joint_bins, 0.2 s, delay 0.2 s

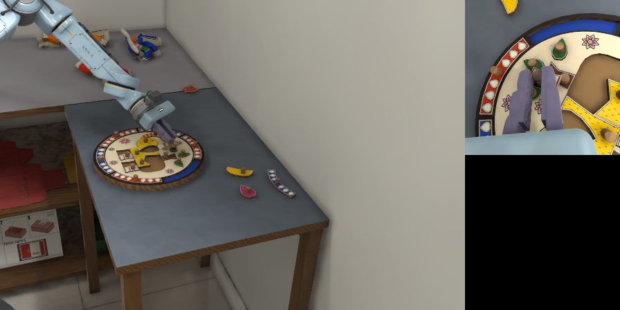R joints -43 62 -49 102 -61 20 -55, 663 -32 71, 48 -70 -53, -82 -57 0, 11. Torso joints 496. Base. Camera 292 -1278 831, 35 77 -53, 92 -38 6

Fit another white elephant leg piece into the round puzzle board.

107 128 121 150 129 125 143 0 128 128 128 128
